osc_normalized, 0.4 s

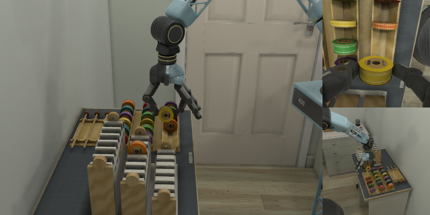R 566 -237 121, 1 -1 -100, -97 26 -1, 46, tips 0 -36 175, 30 108 170, 0 33 178, -30 108 170. Base. Camera 854 929 727, -20 -87 -44, -97 23 0

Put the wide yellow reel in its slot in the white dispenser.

[0.442, 0.149, 0.365, 0.000, 0.000, 0.000, 0.60, 0.000, -0.013, 0.004, 0.000, -0.031, 0.018, 0.000, 0.014, 0.002, 0.000, -0.030, 0.020, 0.000, 0.000, 0.000]
